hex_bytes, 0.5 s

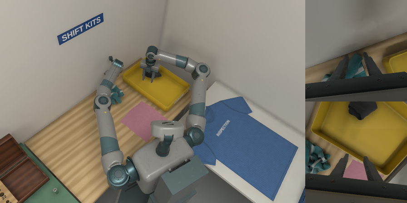R 111 1280 1148, 0 100 0, 96 0 -27, 52. L -173 1386 1223, -25 91 32, 79 0 62, 51. Base. Camera 2253, 9 80 59, 99 -11 0

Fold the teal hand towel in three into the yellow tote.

80080080080080080097275D7EA9347E380688F9AD800800800
